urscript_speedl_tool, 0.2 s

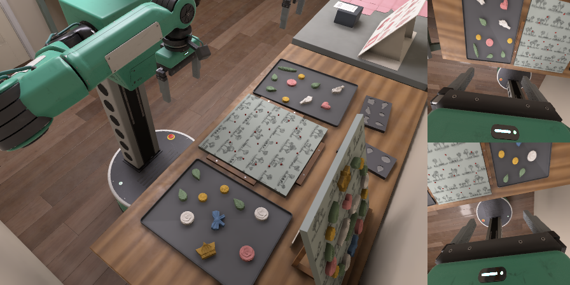R -86 502 608, 0 100 0, -59 0 -80, 110. L 264 498 958, -1 100 0, -59 0 -81, 110. Base. Camera 810, 0 77 63, 100 0 0

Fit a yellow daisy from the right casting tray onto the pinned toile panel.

speedl(in_tool([-0.003, -0.010, -0.002, -0.01, 0.00, 0.00]), a=5) # right
rq_move(0) # right
speedl(in_tool([-0.003, -0.010, 0.002, -0.01, 0.00, 0.00]), a=5) # left
rq_move(0) # left
set_base([0.128, 0.181, 0.07])
